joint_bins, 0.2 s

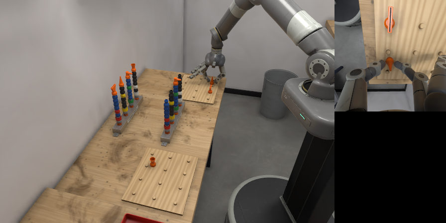R joints 65 56 -7 84 1 44 -66, 295 -589 31, 5 -2 -100, 92 -39 5, 22, tips 0 -24 175, 30 122 159, 0 21 178, -30 125 157. Torso joints 804. Base. Camera 708 776 840, -8 -80 -60, -99 12 -2

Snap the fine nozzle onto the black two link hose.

128 128 128 128 128 128 128 26 128 129 128 128 128 128 128 125 128 128 128 128 128 128 128 128
